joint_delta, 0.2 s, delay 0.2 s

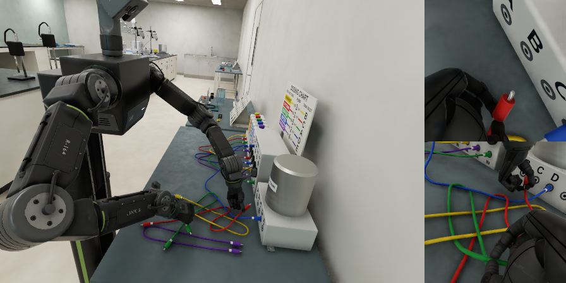R joints 15 65 -67 123 23 -26 60, 321 -142 51, -17 39 -90, 93 37 -1, 0, tips 15 31 91, 16 45 92, 5 37 53, -9 36 47, -18 35 43. L joints 57 7 -91 65 -130 59 -10, 549 -66 30, 32 -69 -65, -1 -69 72, 0, tips 14 -30 90, 17 -42 92, 6 -38 52, -9 -36 47, -18 -35 43. Torso joints 871. Base. Camera 415 -748 628, -2 91 -41, 99 6 9

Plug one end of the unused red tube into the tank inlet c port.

R306442642548235354758500t501513493i502487492m500500500r500500500l500500500 L499499500497499499499501t501493497i500506496r500500500l501501501 B500500500
